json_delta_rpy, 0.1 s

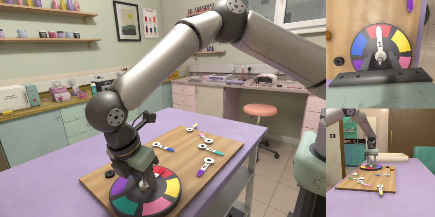R 440 -374 43, -34 -4 -94, -12 99 0, 44. Camera 673 -68 351, -69 -66 -30, -68 73 -6

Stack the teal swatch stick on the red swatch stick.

{"arm": {"position": {"x": -1.4, "y": 0.2, "z": 5.0}}}
